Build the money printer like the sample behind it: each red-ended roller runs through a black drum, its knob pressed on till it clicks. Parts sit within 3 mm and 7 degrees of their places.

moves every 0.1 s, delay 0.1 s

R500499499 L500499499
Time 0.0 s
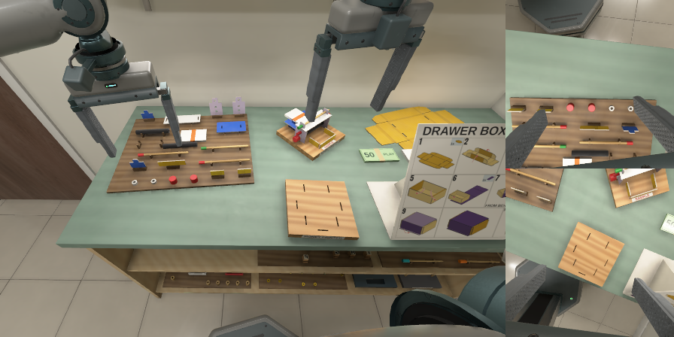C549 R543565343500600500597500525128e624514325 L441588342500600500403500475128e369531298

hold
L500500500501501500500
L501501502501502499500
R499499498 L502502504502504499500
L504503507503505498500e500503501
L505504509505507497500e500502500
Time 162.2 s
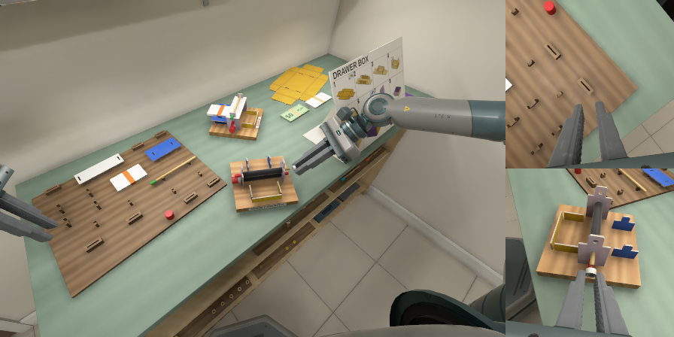C549 R532632364430571488483500598014e640559318 L391616305521598503517500402018e334548229

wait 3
R498499499
R495499499
R493499498
R493499498500500499500
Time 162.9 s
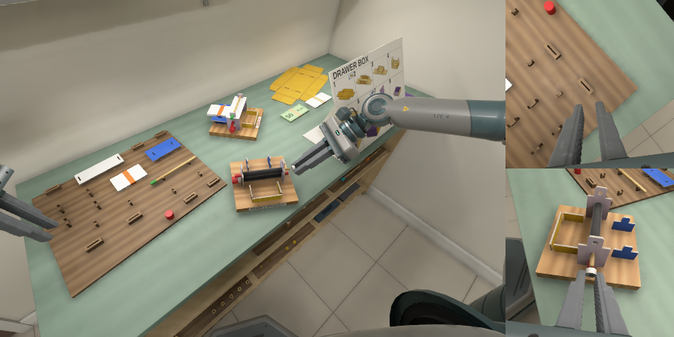C549 R531632364430571488483500598014e640559319 L391616305521598503517500402018e334548229

R494499498
R494499498
R494499498
R494499498
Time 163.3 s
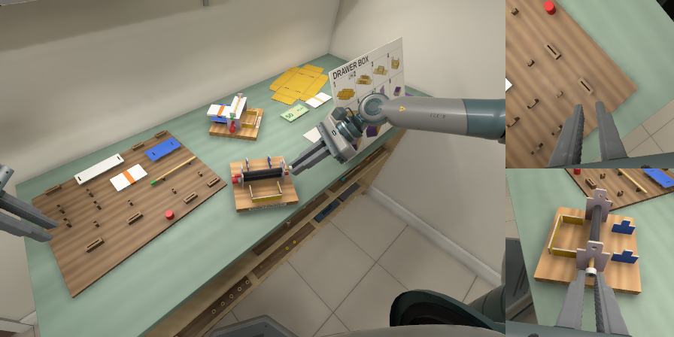C549 R529632364431571488483500598014e639559320 L391616305521598503517500402018e334548229

R494500498
R494500498
R494500498
R494499498
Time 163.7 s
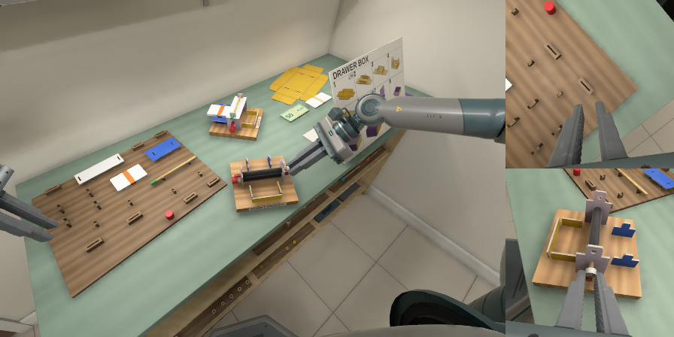C549 R527632363431571488483500598014e638559321 L391616305521598503517500402018e334548229

hold
hold
hold
hold
R500499499500500500510
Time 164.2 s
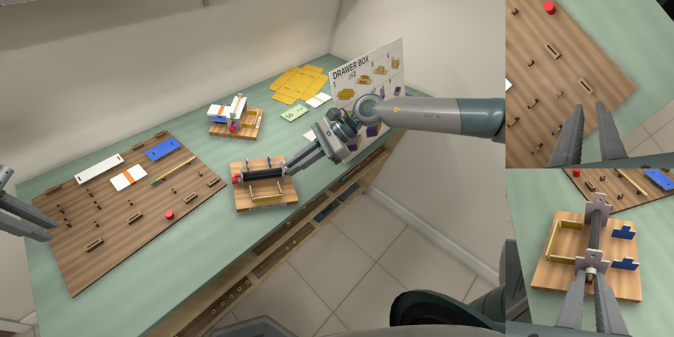C549 R525632363431571488483500598014e637559322 L391616305521598503517500402018e334548229

R500499499500500500508
R501498499
R506493500
R511486500501499500500
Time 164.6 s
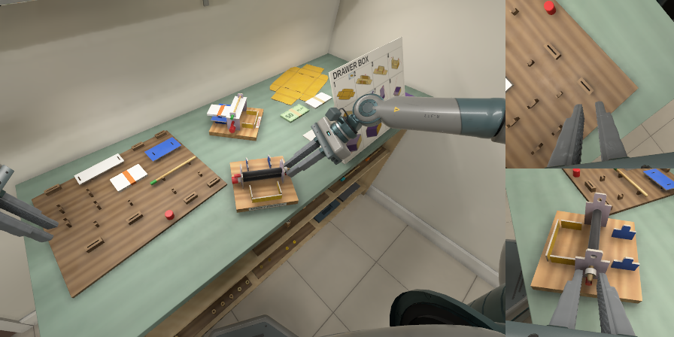C549 R525632363431571488483500598022e637559322 L391616305521598503517500402018e334548229

R513474499501497498500
R509463497502495496500
R495453492503490491500
R480449486504485486500
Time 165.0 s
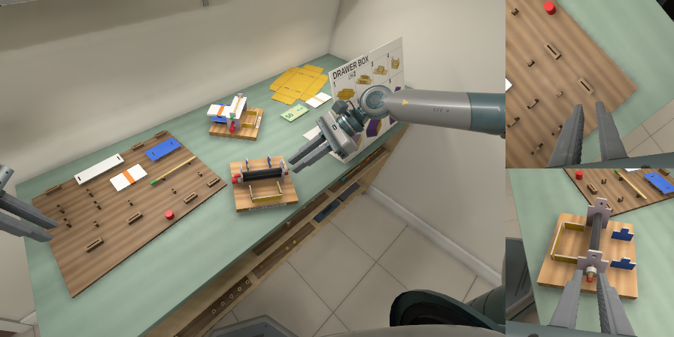C549 R529625363432573487480500598022e639557320 L391616305521598503517500402018e334548229

R464456480507478480500
R453468476511473476516
R446484473514468473500
R443497472517466472500e399458563
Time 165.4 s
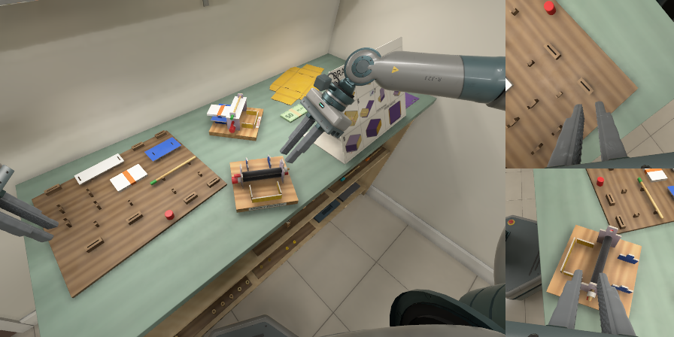C549 R520611358450584480461499592037e628547331 L391616305521598503517500402018e334548229

R441508473520466473500e390460556
R441514475523466475500
R440518476525467479500
R438519478528467483500
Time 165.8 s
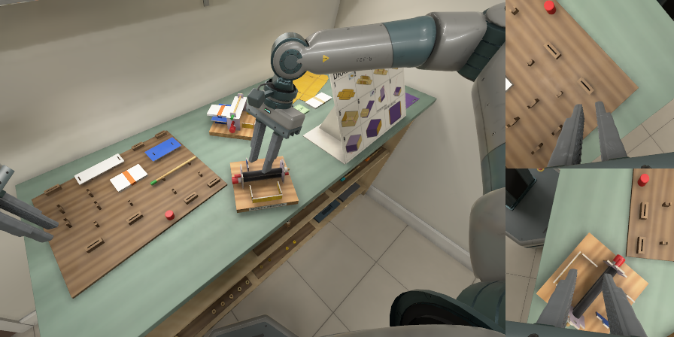C549 R502612349485598487429499571038e596534350 L391616305521598503517500402018e334548229

R437519479530468488500
R435518480531468491500e385485503
R433517479532467494500e385489493
R432517479533467495500e385493484
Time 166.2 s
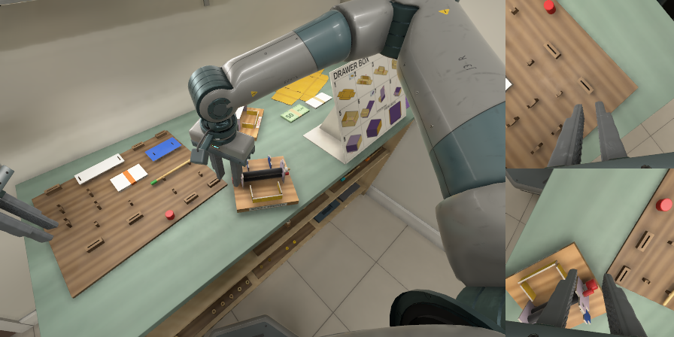C549 R482619343502599516408495540038e559528355 L391616305521598503517500402018e335548229

R430517479533467496500e386501475
R431515479532468496500e391505467
R434514479530470496500e402512464
R441512480527473496500e421528469
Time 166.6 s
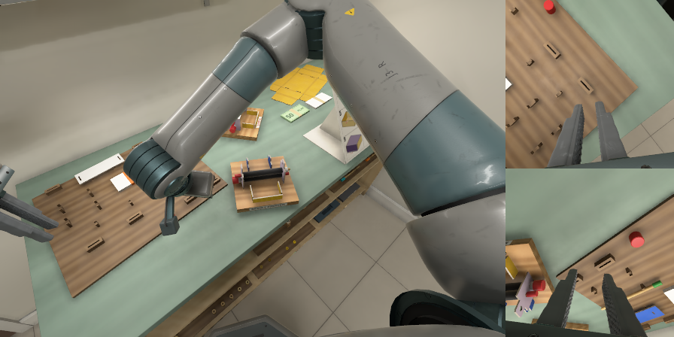C549 R460625337495587550400493502038e522526349 L391616305521598503517500402018e335548229

R457514485520480498500e450541482
R474515490513487499500e475547494
R489512496e491534500
Re497518501
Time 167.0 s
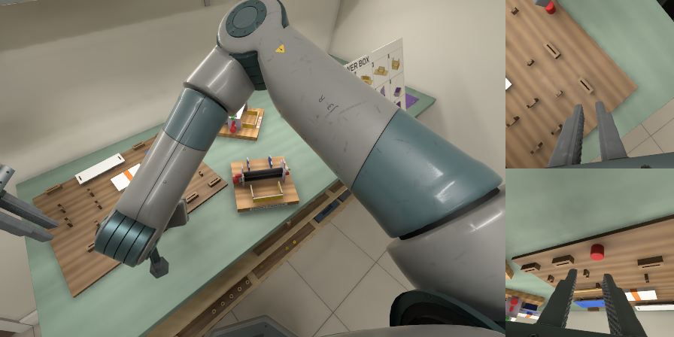C549 R444629332484572567403500477038e502536342 L392616305521598504517500402018e335548230

hold
hold
hold
R501499499
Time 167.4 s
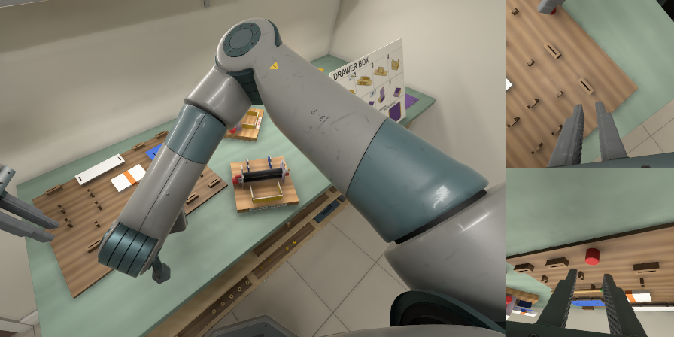C549 R443632331482571569403500474038e501541342 L391616305521598504517500402018e335548229

R501503499
R501510499
R501517499
R500521500
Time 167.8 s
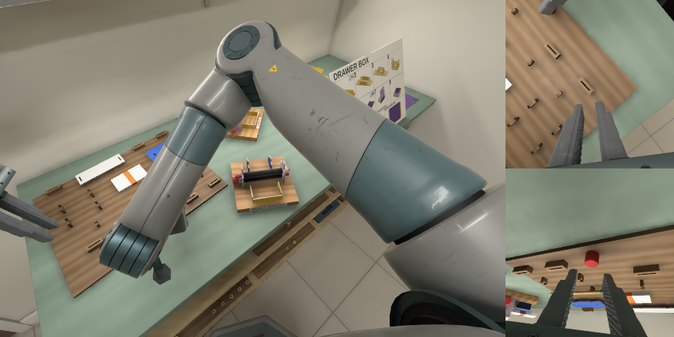C549 R443634331482571568403500474038e501542342 L391616305521598504517500402018e335548229

R500518500
R501512500
R501505499
hold
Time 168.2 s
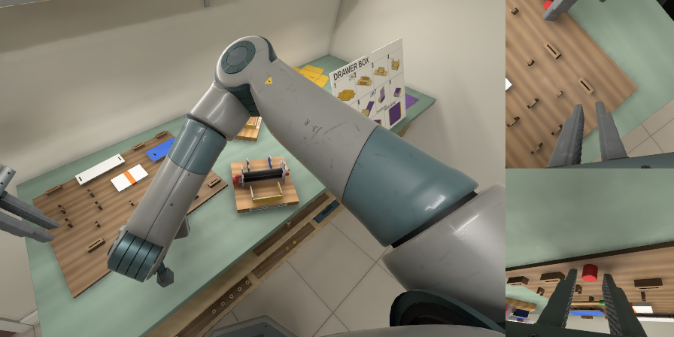C549 R442639331482571568403500475038e500547341 L391616305521598503517500402018e335548229

R501499499500500500462
hold
hold
hold
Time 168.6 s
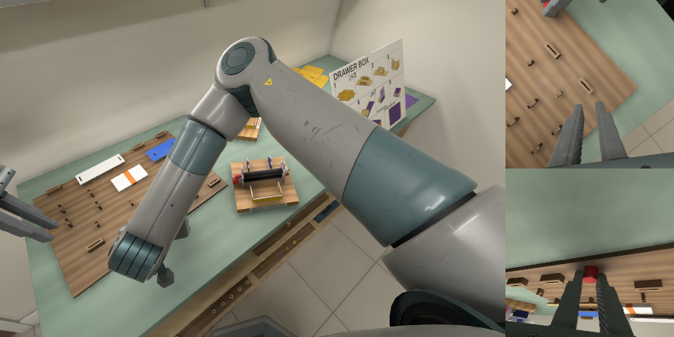C549 R442639331482571568403500475020e500547341 L391616305521598504517500402018e335548229

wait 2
R501491499 L508497503
R503482500 L516495507500500501500
R512474503496504503500 L528492514500500502500
R524471507490509507500e539481520 L539491519500500503500
R541473513483515511500e566484531 L550492526499500503500
